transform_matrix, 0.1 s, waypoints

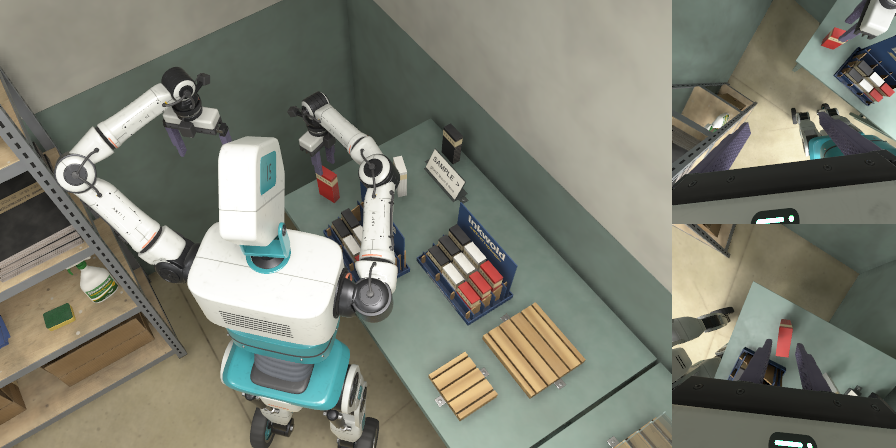R 551 30 163, -1 0 -100, 91 -42 -1, 44. L 347 270 412, 0 0 -100, 0 -100 0, 128. Base. Camera -558 -428 1716, 50 20 -84, 25 -96 -8
right matrix: 0.423 0.906 -0.013 0.551 0.906 -0.423 0.000 0.030 -0.005 -0.011 -1.000 0.163; gripper: 0.044
left matrix: 1.000 -0.001 0.001 0.347 -0.001 -1.000 0.001 0.270 0.001 -0.001 -1.000 0.412; gripper: 0.128
base: 0.000 0.000 0.000

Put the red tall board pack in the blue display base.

right matrix: 0.424 0.906 -0.004 0.551 0.906 -0.424 0.000 0.029 -0.001 -0.004 -1.000 0.163
left matrix: 1.000 -0.001 0.001 0.348 -0.001 -1.000 0.000 0.268 0.001 0.000 -1.000 0.411
base: 0.000 0.000 -0.001
